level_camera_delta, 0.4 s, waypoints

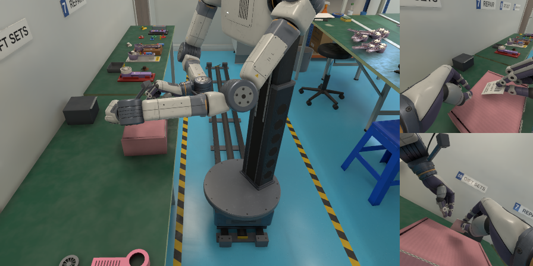R -196 526 882, -75 60 -27, -61 -79 -5, 0, tips 15 41 124, 17 53 125, 7 43 69, -10 41 61, -21 40 55. L -260 540 817, 9 81 58, 87 21 -44, 0, tips 15 -38 124, 16 -56 126, 6 -43 74, -10 -40 66, -21 -39 60. Camera 671, 0 60 80, 100 0 0

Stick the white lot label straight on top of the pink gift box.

R498503500497502500500t500503499i501496499m500500500r500500500l500500500 L500500500500500500500t500500500i500500500m500500500r500500500l500500500
